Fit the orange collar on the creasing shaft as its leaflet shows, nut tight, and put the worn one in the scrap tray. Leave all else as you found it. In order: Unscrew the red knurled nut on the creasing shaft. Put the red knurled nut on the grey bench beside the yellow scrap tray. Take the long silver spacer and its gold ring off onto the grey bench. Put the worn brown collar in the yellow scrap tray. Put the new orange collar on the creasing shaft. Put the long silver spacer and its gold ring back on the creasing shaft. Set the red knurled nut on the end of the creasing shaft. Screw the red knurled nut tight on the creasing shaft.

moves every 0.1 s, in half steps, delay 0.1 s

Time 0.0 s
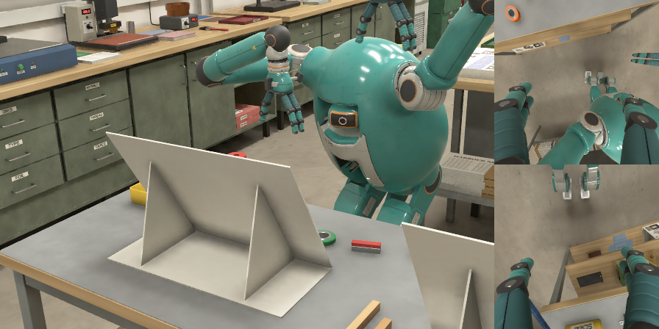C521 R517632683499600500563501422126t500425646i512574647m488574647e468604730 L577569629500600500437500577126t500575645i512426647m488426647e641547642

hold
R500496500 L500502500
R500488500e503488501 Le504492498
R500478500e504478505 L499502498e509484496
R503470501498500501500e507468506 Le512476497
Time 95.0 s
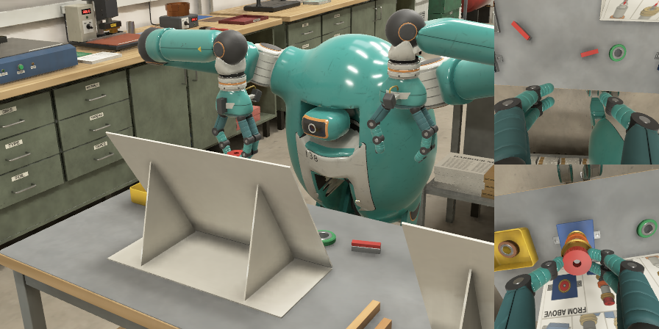C521 R489619587500600500569500428033t500474645i512523646m488524646e442567644 L571608549500600500418500557068t500543646i512458646m488458646e644568549

R499498499500608500500e506476505
R499500499500606500500
R499500499500606500500
R499500499500608500500t500521493i500484495m500484495
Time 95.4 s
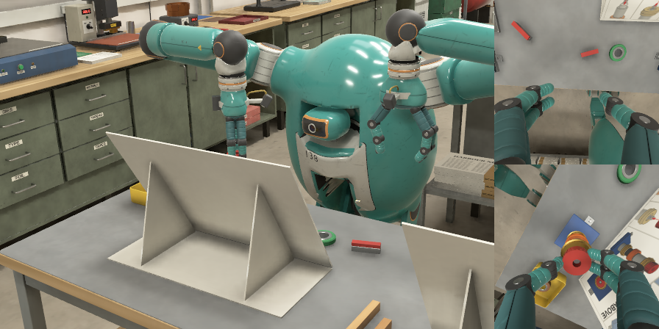C521 R489619587500600500498500400033t500474645i512523646m488524646e443564645 L571608549500600500418500557068t500543646i512458646m488458646e644568549

R499500499500606500500e503480508
R499500501499606499500
R499500501500606500500
R497500500500608500500t500520493e507476504
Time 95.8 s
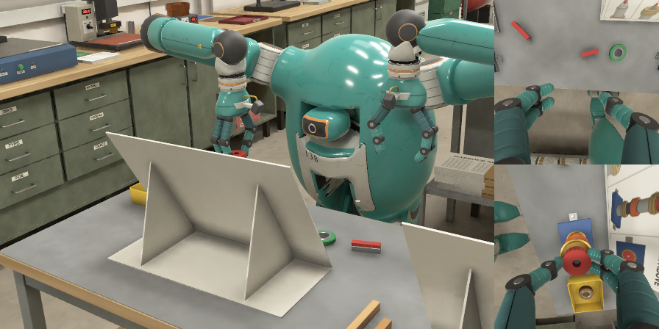C521 R489619587500600500427500432033t500474645i512523646m488524646e444560646 L571608549500600500418500557068t500543646i512458646m488458646e644568549

R499500501500608500500
R499500501500608500500
R499500501500606500500
R499500501500598500500e507480507
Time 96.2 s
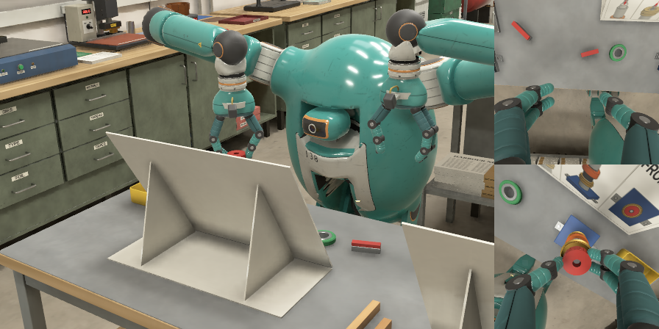C521 R489619587500600500400500505033t500474645i512523646m488524646e445556647 L571608549500600500418500557068t500543646i512458646m488458646e644568549

R499500501500562500500
hold
hold
R499500501500500500500
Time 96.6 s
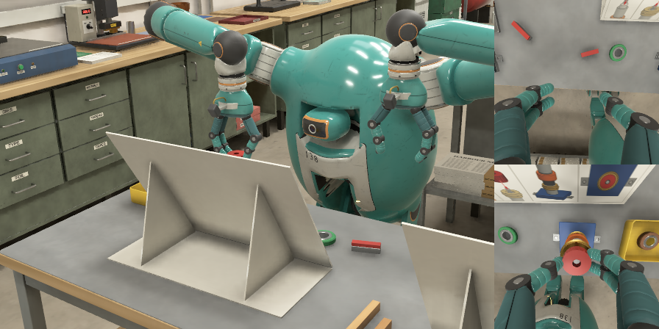C521 R489619587500600500414500550033t500474645i512523646m488524646e447553648 L571608549500600500418500557068t500543646i512458646m488458646e644568549

hold
hold
R500500500500496500500t500516495i500488496m500488496
R500500500500490500500t500505499i500496499m500496499
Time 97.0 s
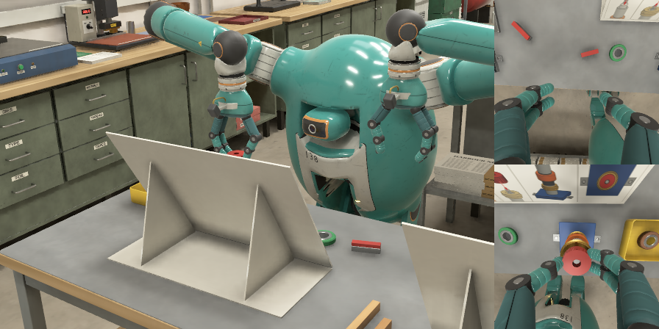C521 R489619587500600500414500551033t500474645i512523646m488524646e447553648 L571608549500600500418500557068t500543646i512458646m488458646e644568549

R499500501500464500500t500499500i500501500m500501500
R499500501500434500500t500498500i500502500m500502500
R500500500500410500500t500497500i500503500m500503500
R500500500500396500500t500497500i500504500m500504500e494514495
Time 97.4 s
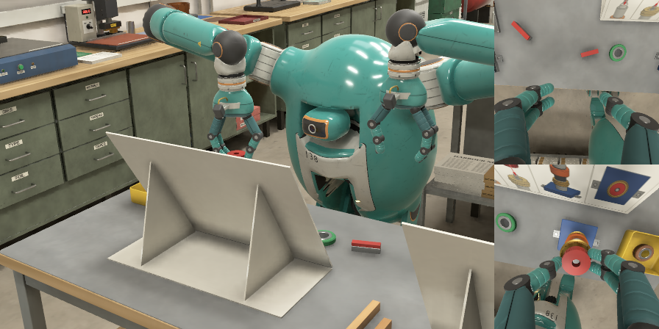C521 R489619587500600500402500518038t500470645i512525646m488526646e445556647 L571608549500600500418500557068t500543646i512458646m488458646e644568549

R500500500500392503500t500496500i500506500m500505500
R501500501499390501500t500498500
R501502501500388500500
R499500499500388500500e497514494
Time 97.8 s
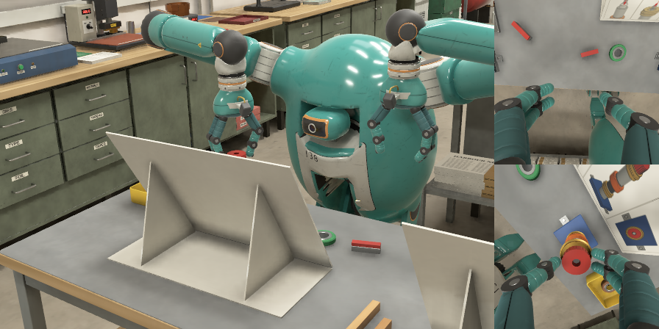C521 R489619587500600500414500449046t500467645i512530646m488530647e444559647 L571608549500600500418500557068t500543646i512458646m488458646e644568549

R500500500500388500500
R500498500499390501500
R500500500499388501500
R500500500501388501500
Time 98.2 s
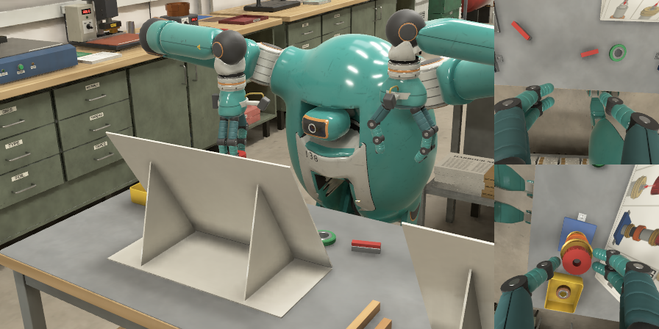C521 R489619587500600500479500402047t500467645i512532646m488531647e443563646 L571608549500600500418500557068t500543646i512458646m488458646e644568549

R500500500501388501500e498514493
R501500499500390500500
R500500500499390501500
R500500500499388501500e497514497
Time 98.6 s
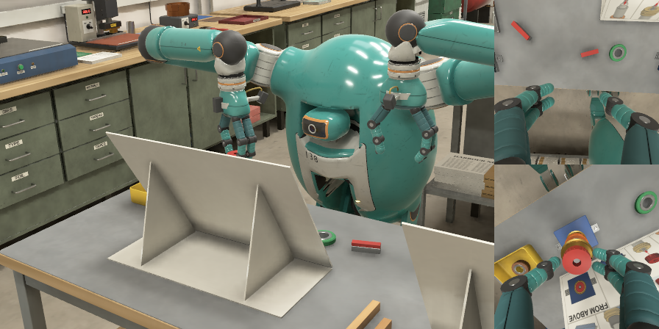C521 R489619587500600500567500426047t500467645i512532646m488531647e442568644 L571608549500600500418500557068t500543646i512458646m488458646e644568549

R500500500500388500500
R500500500500390500500
R500502500500388500500
R500500500499388501500e498512496
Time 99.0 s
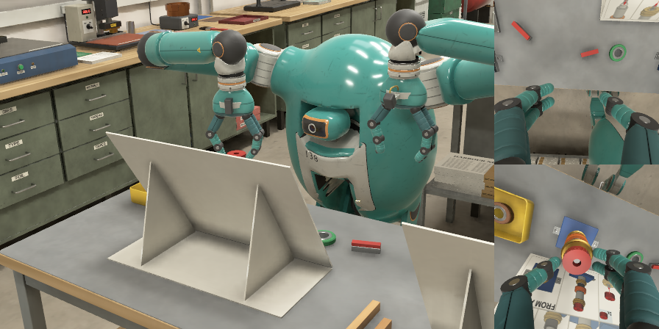C521 R489619587500600500600500499047t500467645i512532646m488531647e441572643 L571608549500600500418500557068t500543646i512458646m488458646e644568549

R500500500499388501500
R500500500499390501500
R500500500499390501500e501510496
R500500500501390501500
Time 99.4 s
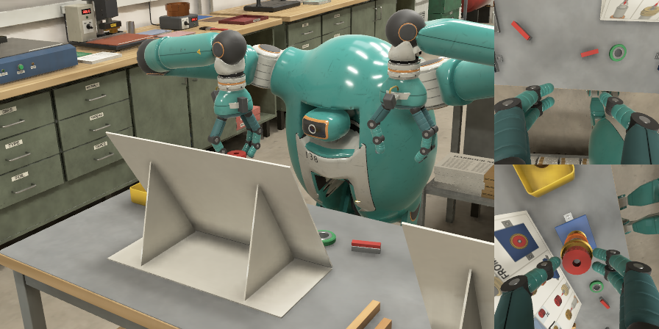C521 R489619587500600500575500566047t500467645i512532646m488531647e441575643 L571608549500600500418500557068t500543646i512458646m488458646e644569549

R501500501501388501500
R500502500500388500500
R500500500499388501500
R500500500499396501500e500508497
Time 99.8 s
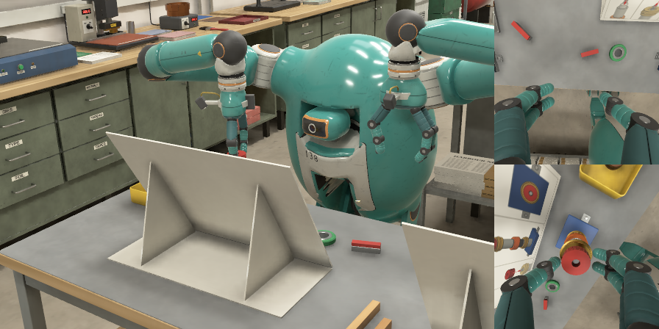C521 R489619587500600500501500600047t500467645i512532646m488531647e441578641 L571608549500600500418500557068t500543646i512458646m488458646e644568549

R501500499500434500500
hold
R500500500
R499500501500500500500
